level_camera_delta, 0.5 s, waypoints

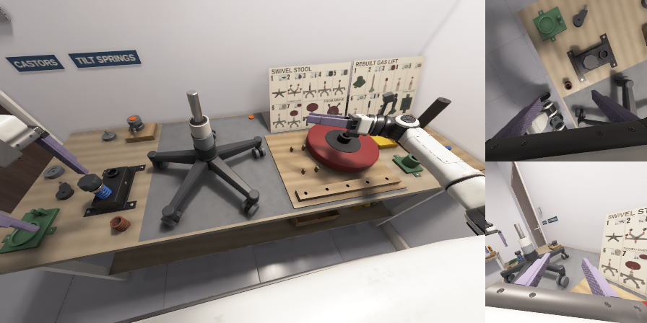R 248 346 497, -91 13 40, 42 42 80, 80. L -411 322 173, 0 100 0, 11 0 99, 128. Base. Head -12 50. Camera 560, 0 77 64, 100 0 0

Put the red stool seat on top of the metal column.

R685581491511553453500 L500500500 B500500500 E501500
